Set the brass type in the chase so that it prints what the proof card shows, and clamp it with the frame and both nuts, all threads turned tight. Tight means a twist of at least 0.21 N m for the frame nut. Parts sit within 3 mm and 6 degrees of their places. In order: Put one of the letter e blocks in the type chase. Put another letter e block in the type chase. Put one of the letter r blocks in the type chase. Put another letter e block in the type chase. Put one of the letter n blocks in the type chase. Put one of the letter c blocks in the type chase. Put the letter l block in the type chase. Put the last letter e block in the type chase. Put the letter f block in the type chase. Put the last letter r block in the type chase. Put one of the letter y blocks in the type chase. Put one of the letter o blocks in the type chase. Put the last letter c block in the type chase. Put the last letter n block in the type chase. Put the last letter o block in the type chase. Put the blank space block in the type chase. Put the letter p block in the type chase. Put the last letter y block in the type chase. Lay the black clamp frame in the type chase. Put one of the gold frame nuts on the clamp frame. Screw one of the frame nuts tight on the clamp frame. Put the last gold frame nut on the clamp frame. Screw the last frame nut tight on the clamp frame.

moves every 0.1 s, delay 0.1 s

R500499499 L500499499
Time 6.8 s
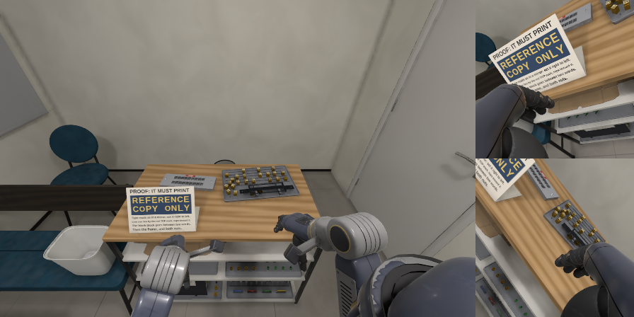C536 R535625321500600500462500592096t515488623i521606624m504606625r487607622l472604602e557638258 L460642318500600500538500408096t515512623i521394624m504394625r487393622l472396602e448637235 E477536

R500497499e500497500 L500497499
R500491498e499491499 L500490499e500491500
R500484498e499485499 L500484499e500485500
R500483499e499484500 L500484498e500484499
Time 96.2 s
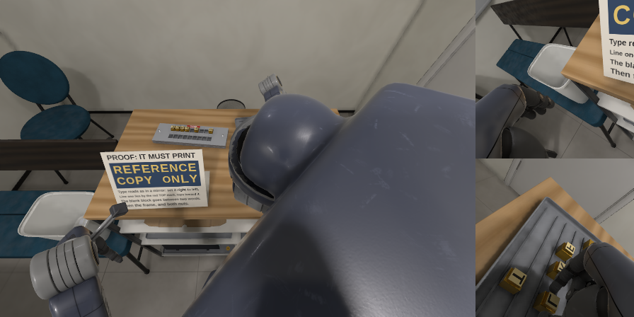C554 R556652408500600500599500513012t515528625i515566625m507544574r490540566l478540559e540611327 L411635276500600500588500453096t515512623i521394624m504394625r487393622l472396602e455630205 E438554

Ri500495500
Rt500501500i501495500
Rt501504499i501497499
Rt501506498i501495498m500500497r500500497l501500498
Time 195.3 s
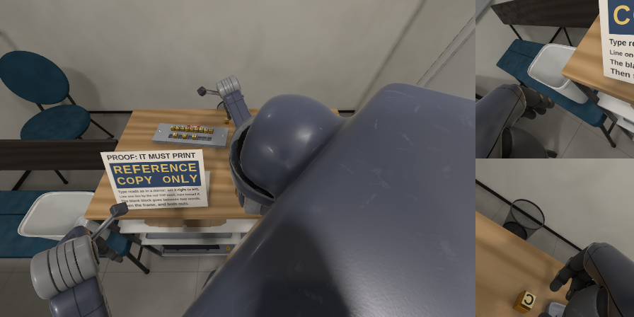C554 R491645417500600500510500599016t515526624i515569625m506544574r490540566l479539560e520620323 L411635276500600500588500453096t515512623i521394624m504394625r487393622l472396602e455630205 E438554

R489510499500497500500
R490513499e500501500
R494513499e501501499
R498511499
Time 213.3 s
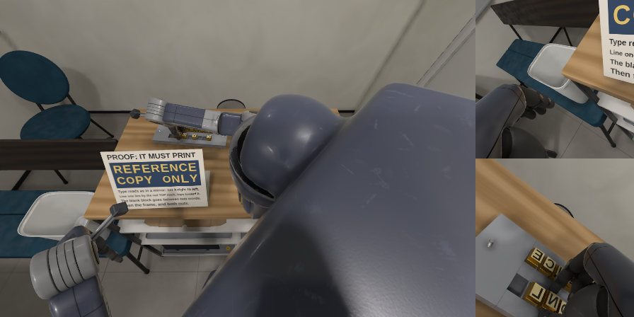C554 R438650390500600496509504599010t516529625i515565625m507544567r490542560l479540554e513597346 L411635277500600500588500453096t515512623i521394624m504394625r487393622l472396602e455630205 E438554

hold
Ri500504501
hold
R500497499
R501492500i499503501e499494503
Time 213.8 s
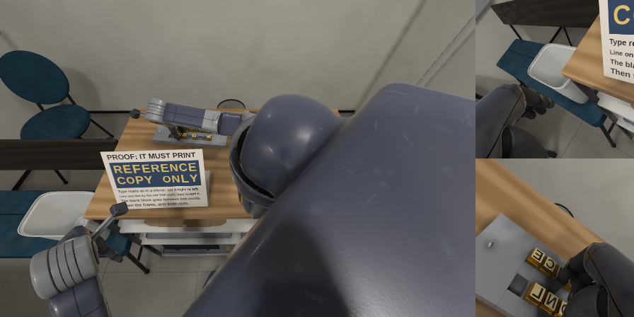C554 R438650390500600496509504600015t515526625i515567625m507544567r490542560l479540554e513597346 L411635277500600500588500453096t515512623i521394624m504394625r487393622l472396602e455630205 E438554

R500486499i499500500m500500502r500500501l500500501e500491505
R501480499i500499500m500500504r500499503l500499502
R505480498m500500502r500499505l500499504
R514485498500499500500m500500502r500498503
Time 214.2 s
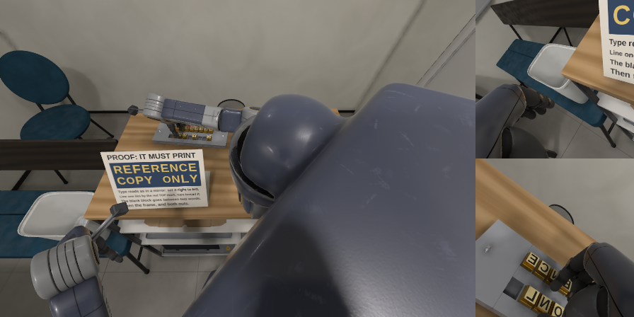C554 R438644391500600496509504599016t515525625i515569626m507543570r491541562l479539556e514594348 L411635276500600500588500453096t515512623i521394624m504394625r487393622l472396602e455630205 E438554

R524491497500498500500m499500502r499500502
R534493497500497500500r500500502l500500501
R542494497500497500500m500500502e540503491
R547495498501497500500m500500502r500500501e545502487
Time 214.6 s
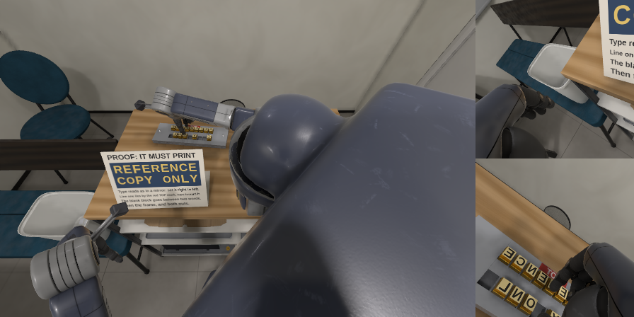C554 R448640390500600496506504600016t515525625i515569626m506543571r490540565l478539559e524596346 L411635276500600500588500453096t515512623i521394624m504394625r487393622l472396602e455630205 E438554

R550497499501496500500m500500502l501500501e546503482
R551498500500496499500e545503479
R551498502500497499500e542502476
R551499504501497500500e539500474
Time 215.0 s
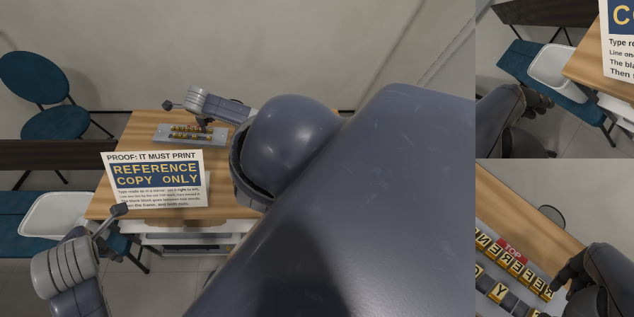C554 R470639390500600497501503600016t515525625i515569626m506543573r490540566l479539560e544597338 L411635276500600500588500453096t515512623i521394624m504394625r487393622l472396602e455630205 E438554

R543500505e532499476
R531500504500498500500e520498484
R522500503e514497489
R519499504500499500500e511498490
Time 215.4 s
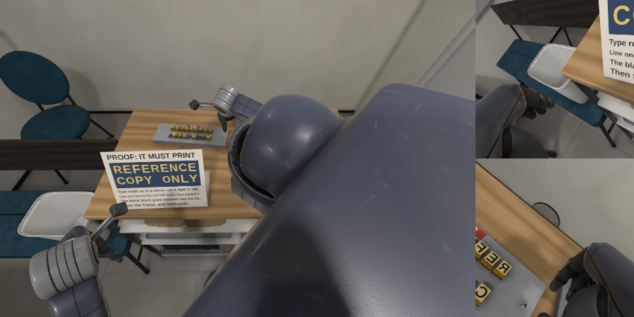C554 R488639392500600498497502600016t515525625i515569626m506543574r490540566l479539560e558597328 L411635277500600500588500453096t515512623i521394624m504394625r487393622l472396602e455630205 E438554

R517498505501498500500e497524479
R521498506e473557464
R529501506500499500500e462559461
R534504507500498499500e469538470
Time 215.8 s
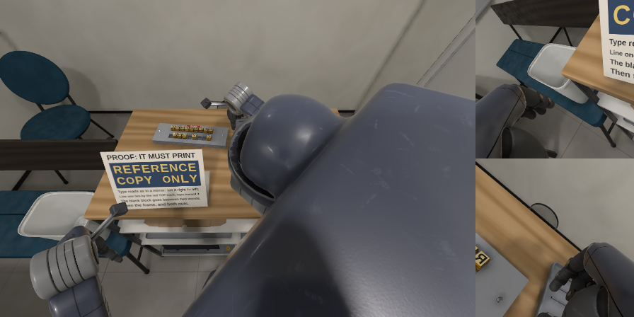C554 R498639395500600498495502600016t515525625i515569626m506543574r490540566l479539560e551614314 L411635276500600500588500453096t515512623i521394624m504394625r487393622l472396602e455630205 E438554

R538504510501498499500e479522480
R541504513501497500500e486513488
R540505513501497500500e489508494
R534505511501497499500e490506498
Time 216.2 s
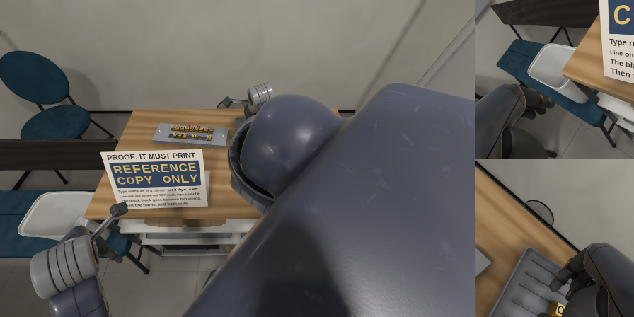C554 R516641401500600499491501600016t515525625i515569626m506543574r490540566l479539560e544621308 L411635277500600500588500453096t515512623i521394624m504394625r487393622l472396602e455630205 E438554

R524505508501497500500e491504500
R515505505501498500500e494503499
R508504502e497502499
R503501500501499500500e499501499
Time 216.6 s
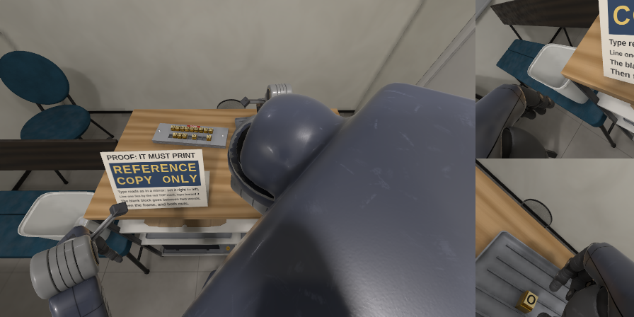C554 R525644404500600500487500599016t515525625i515569626m506543574r490540566l479539560e541622308 L411635277500600500588500453096t515512623i521394624m504394625r487393622l472396602e455630205 E438554

R501499499
hold
hold
R494504498e492504499
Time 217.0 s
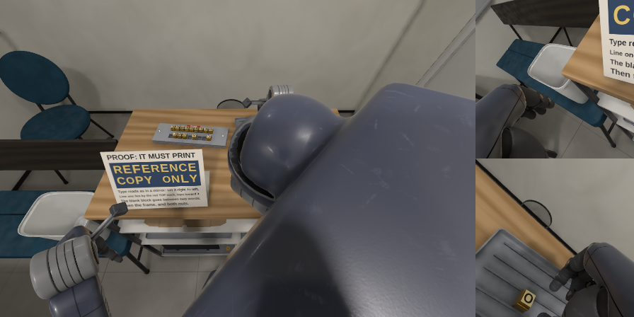C554 R525644404500600500486500599016t515525625i515569626m506543574r490540566l479539560e541622308 L411635277500600500588500453096t515512623i521394624m504394625r487393622l472396602e455630205 E438554

R488510497e484507497
R489513497e483507496
R494513498e485506496
R498511498e489505497
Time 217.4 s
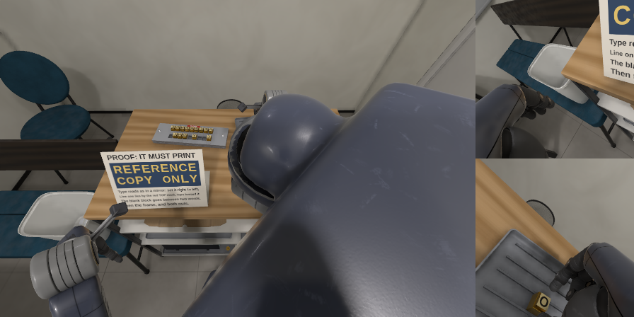C554 R521649404500600500486500599016t515525625i515569626m506543574r490540566l479539560e536625306 L411635277500600500588500453096t515512623i521394624m504394625r487393622l472396602e455630205 E438554

R500508498e492503498
R500504499
hold
hold
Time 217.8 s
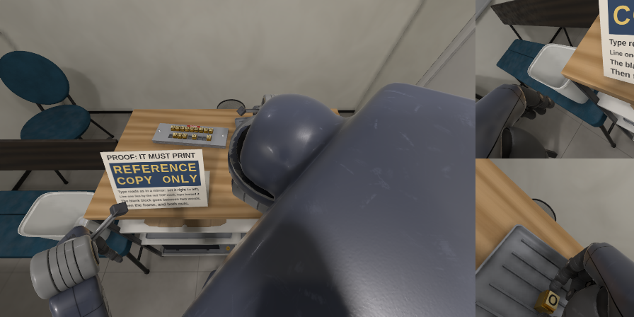C554 R521652404500600500486500599016t515525625i515569626m506543574r490540566l479539560e532626305 L411635277500600500588500453096t515512623i521394624m504394625r487393622l472396602e455630205 E438554

Rt500505500i500494500
Rt500506500
Ri500493500
Rt499505500i500495500
Rt500504498i501494498r500500499l500500499
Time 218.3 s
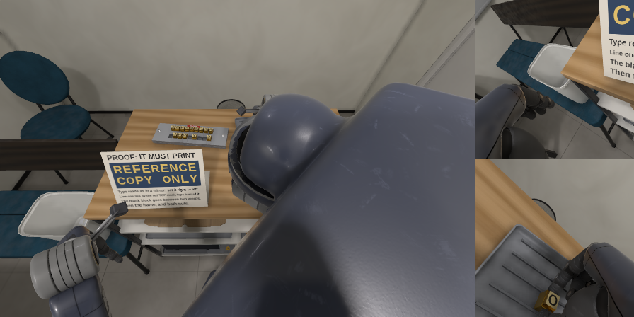C554 R521652404500600500486500599009t515529625i515564626m506543574r490540566l479539560e532626305 L411635277500600500588500453096t515512623i521394624m504394625r487393622l472396602e455630205 E438554

Rt500505498i501493497m500500497r500500497l500500498
Ri501494498l500500497
Rm500500497r500500497
Ri500496499m500500497r500500497l500500498
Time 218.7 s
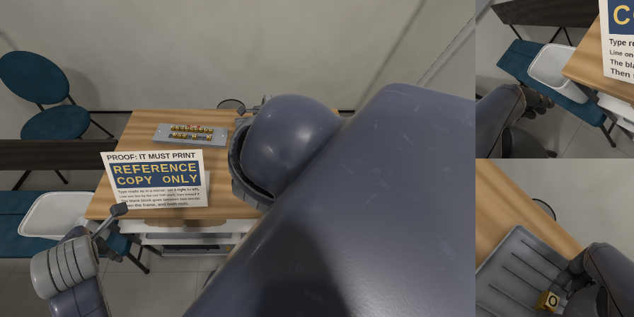C554 R521652404500600500486500599009t515529624i516562625m506543571r490540564l479539558e532626305 L411635277500600500588500453096t515512623i521394624m504394625r487393622l472396602e455630205 E438554

hold
Rm500500497r500501498l500501498
hold
R500494499
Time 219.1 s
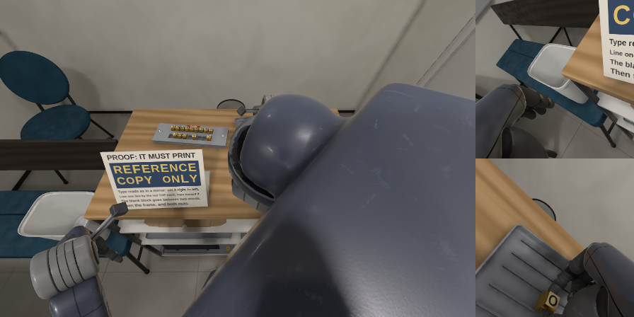C554 R521652404500600500486500599009t515529624i515563626m506544568r490541560l478540555e532626305 L411635277500600500588500453096t515512623i521394624m504394625r487393622l472396602e455630205 E438554

R501488499e498499505
R501482499e495499507
R499479498499500500500e494498509
R492481497497502501500e493498511
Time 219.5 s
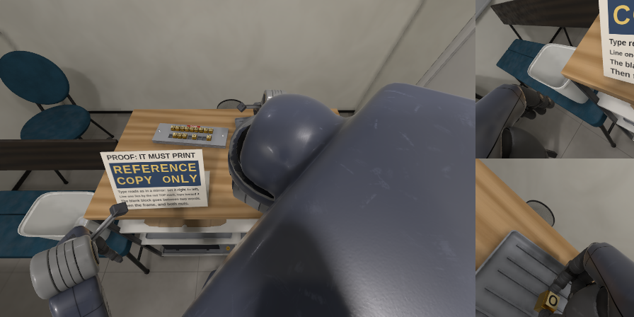C554 R521647404500600500487500599009t515529624i515563626m506544567r490541560l478540554e531626307 L411635277500600500588500453096t515512623i521394624m504394625r487393622l472396602e455630205 E438554

R483486495495505504500
R473488492493508507500
R464490489492509508500
R457492487491509509500
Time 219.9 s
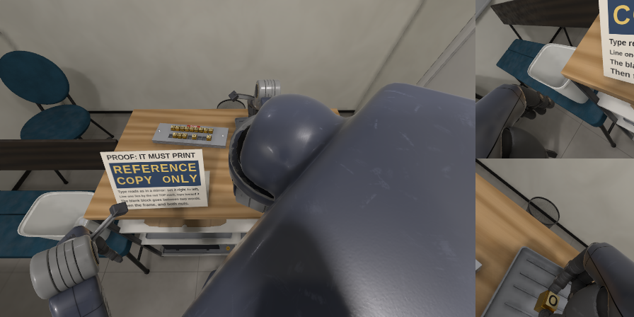C554 R509640400490599490497509600009t515530624i515563626m506544567r490541560l478540554e527625312 L411635276500600500588500453096t515512623i521394624m504394625r487393622l472396602e455630205 E438554

R453493486492509509500
R451495486493508508500
R450498485495507506500
R451499485
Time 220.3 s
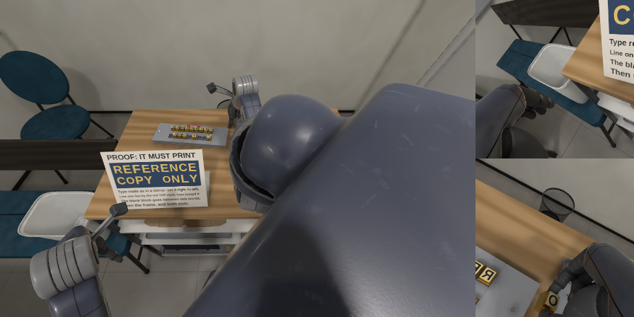C554 R487639394477596482507520598009t515530624i515563626m506544567r490541560l478540554e521625315 L411635276500600500588500453096t515512623i521394624m504394625r487393622l472396602e455630205 E438554

R454501485499501501500
R461502487
R469504490500500501500e494499502
R479505493
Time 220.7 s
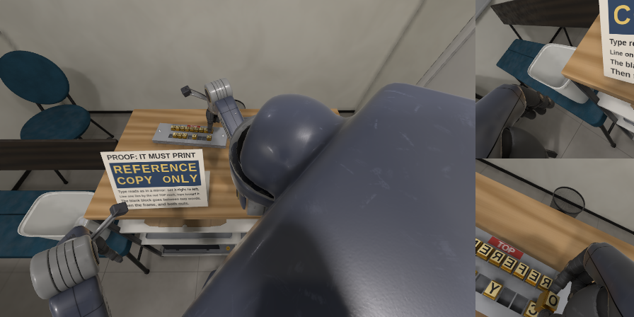C554 R469640389476595482508521597009t515530624i515563626m506544567r490541560l478540554e517625315 L411635277500600500588500453096t515512623i521394624m504394625r487393622l472396602e455630205 E438554

R488505496
R494503497
hold
hold
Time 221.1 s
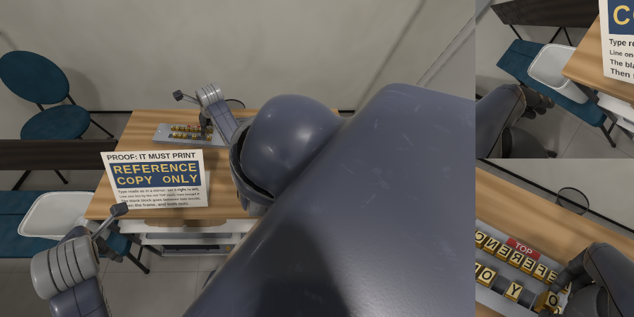C554 R465642388476595482508521597009t515530624i515563626m506544567r490541560l478540554e516625315 L411635277500600500588500453096t515512623i521394624m504394625r487393622l472396602e455630205 E438554

hold
R501505499501499501500
R502511499501498502500
R501511499
R500508499
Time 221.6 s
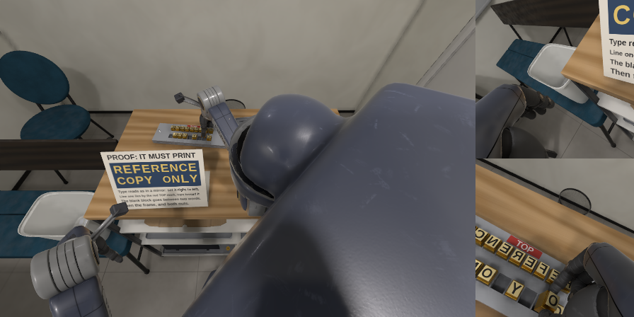C554 R466645388475595482506520598009t515530624i515563626m506544567r490541560l478540554e516626313 L411635277500600500588500453096t515512623i521394624m504394625r487393622l472396602e455630205 E438554

R500506499
R501503499
R503500501
R504499502501500499500
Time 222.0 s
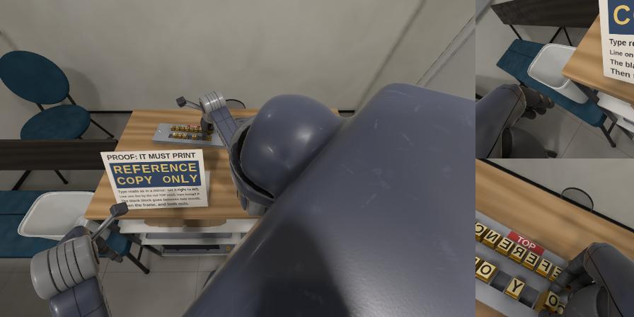C554 R466648388474595482506520598009t515530624i515563626m506544567r490541560l478540554e516627311 L411635277500600500588500453096t515512623i521394624m504394625r487393622l472396602e455630205 E438554

R501499499505500493500
R497500496510500487500
R494502495509500485500
R494503496506500486500
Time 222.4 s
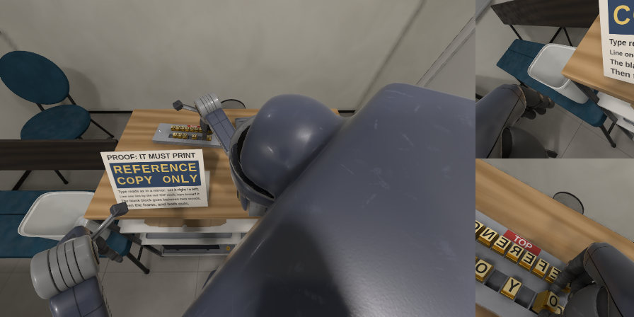C554 R466648389484598489507512599009t515529624i515562625m506543567r490541560l478540554e516627311 L411635277500600500588500453096t515512623i521394624m504394625r487393622l472396602e455630205 E438554

R496503498504500491500
R498502498
hold
hold
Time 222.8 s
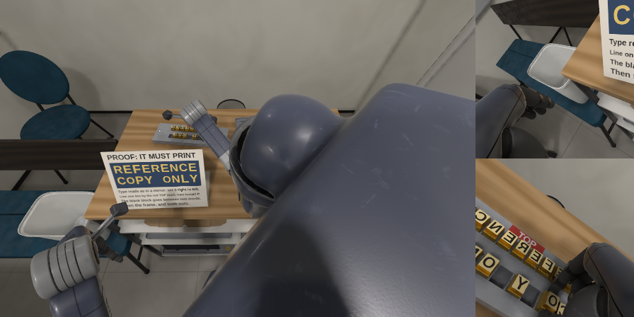C554 R465650388498600496509505600009t515529624i515563625m506543567r490541560l478540554e514627311 L411635277500600500588500453096t515512623i521394624m504394625r487393622l472396602e455630205 E438554

Rt502506499
hold
Rt501504499i501496499
Rt499501500i500499500
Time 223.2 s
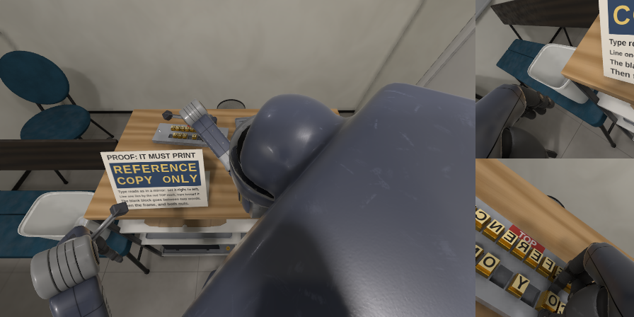C554 R465650388498600495509505600009t516530624i515563625m506543567r490541560l478540554e514627311 L411635277500600500588500453096t515512623i521394624m504394625r487393622l472396602e455630205 E438554

R500500499t499499500i500501500
Rt499498500i499502500
Rt500497500i500504500
Rt500497500i500504500
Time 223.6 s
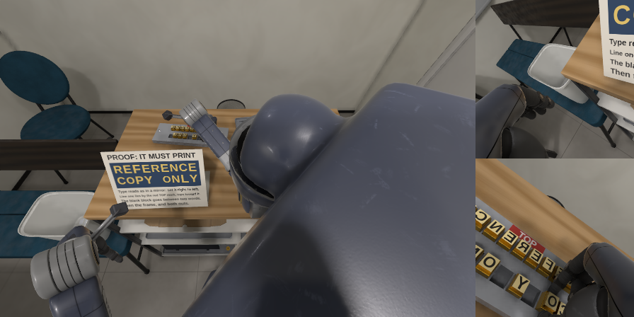C554 R464650388498600496509505600011t515528625i515563625m506543567r490541560l478540554e514627311 L411635277500600500588500453096t515512623i521394624m504394625r487393622l472396602e455630205 E438554

Ri500504500
Rt500499499i499504500
R501499499
R501494499i499503501
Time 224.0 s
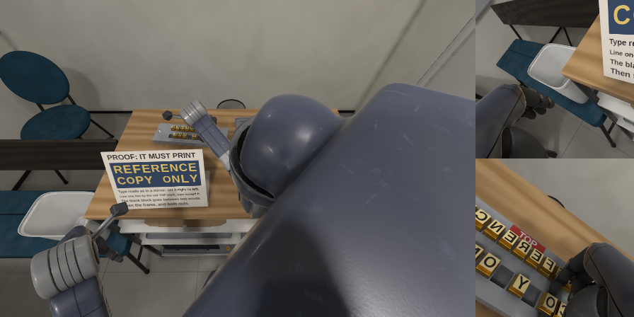C554 R464650388498600495509505600015t515525624i515567625m506543567r490541560l478540554e514627311 L411635277500600500588500453096t515512623i521394624m504394625r487393622l472396602e455630205 E438554

R501489499
R500483499t500500501i500501500m500500502r500500502l500500501
R500480498i501499500l500500502
R500486498m500500502r500500503l500500503
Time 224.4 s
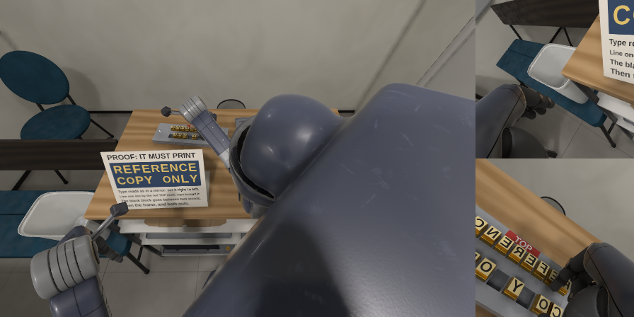C554 R465644388498600496509505600017t515525624i515569626m506543568r490541562l478540555e514626314 L411635277500600500588500453096t515512623i521394624m504394625r487393622l472396602e455630205 E438554

R500494499i500499500m500500502l500500502
Rm500500502r500500502l500500502
Rm500500502r500500502
Rm500500502
R500496499m500500502e503495503 L500496499e500496501
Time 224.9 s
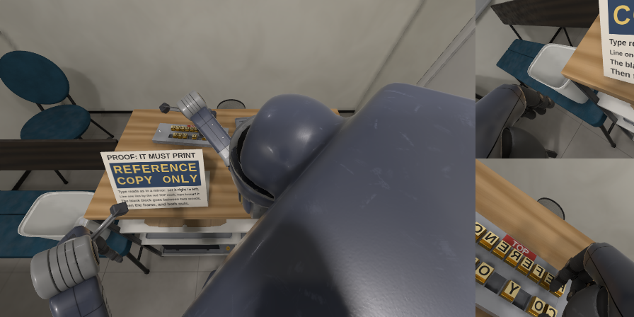C554 R464643388498600495509505600016t515525625i515569626m506543571r490541564l478540558e514625314 L411635277500600500588500453096t515512623i521394624m504394625r487393622l472396602e455630205 E438554

R500489499m500500502r500499501l501499501e503489503 L500490499e500490501
R501482499m500500502e500483502 L501483499e499483500
R501477498e499479502 L501477498e499480501
R501473498m500501501e499478503 L500473498e498478504
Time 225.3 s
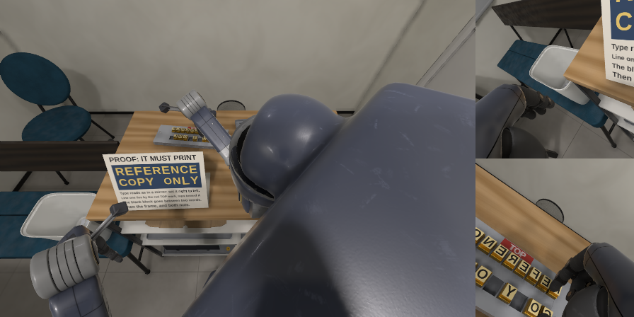C554 R464642388498600495509505600016t515525625i515569626m507543573r490540566l479539559e514624315 L411634277500600500588500453096t515512623i521394624m504394625r487393622l472396602e455629205 E438554

R501475499e499479503 L500476499e498479503
R500479499e499480502 L500480499e499480501
R500481499e499480501 L501481499e500480500
R500480498e499480500 L501480498e500480500
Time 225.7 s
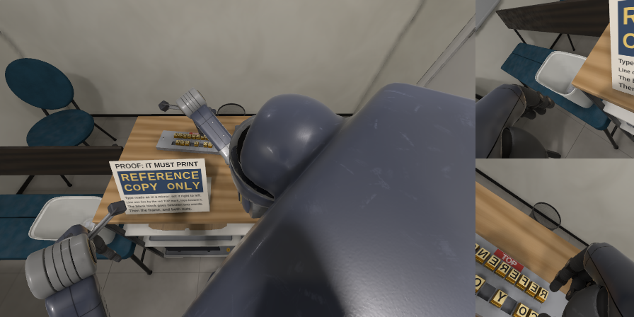C554 R464641388498600495509505600016t515525625i515569626m507544574r490540566l479539559e514625316 L411633277500600500588500453096t515512623i521394624m504394625r487393622l472396602e454630206 E438554

R501480498e499480500 L501480498e500480500
R501479498e500480501 L500480498e500480501
R501480499e500480501 L500481499e500480500
R500481499e499480501 L500481499e500480500
